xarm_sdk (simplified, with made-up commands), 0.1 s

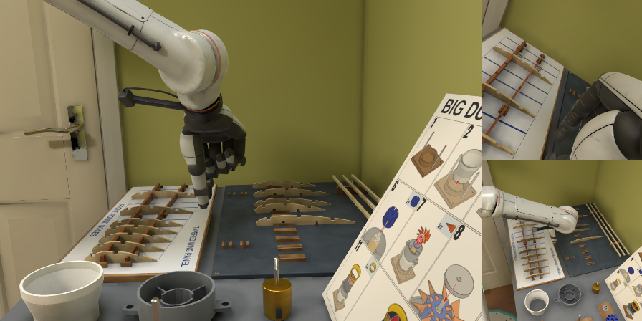R 587 179 65, 1 9 -100, 27 96 9, 8, tips 21 45 177, 22 87 178, 9 62 105, -14 57 94, -30 56 84. Base. Camera 535 -631 288, 15 97 -19, 99 -16 -3
arm.set_servo_cartesian([587.3, 178.5, 65.2, 175.1, -0.8, 164.2])
arm.set_gripper_position(50)
arm.move_thumb(21.5, 45.5, 176.5)
arm.move_index(22.0, 87.2, 178.0)
arm.move_middle(8.9, 62.2, 105.0)
arm.move_ring(-13.9, 57.0, 94.0)
arm.move_little(-30.0, 55.6, 84.3)
base.move(0.0, 0.0, 0.0)

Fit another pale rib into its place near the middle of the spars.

arm.set_servo_cartesian([634.5, 189.3, 65.1, 174.5, -0.2, 164.2])
arm.set_gripper_position(51)
arm.move_thumb(21.7, 45.5, 176.5)
arm.move_index(21.3, 88.0, 177.7)
arm.move_middle(8.7, 62.8, 104.4)
arm.move_ring(-14.0, 57.3, 93.3)
arm.move_little(-29.7, 55.6, 84.6)
